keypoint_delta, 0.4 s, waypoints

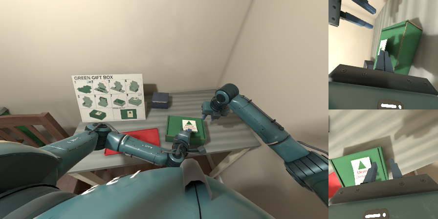R 237 448 384, 2 96 27, 99 1 -13, 36. L 130 485 321, 44 35 83, -3 93 -38, 0. Base. Head 12 45. Camera 1366, 0 71 71, 100 0 0

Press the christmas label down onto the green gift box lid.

R451507532498506476498506476 L500500504500504498500496502 B500500500 E500500
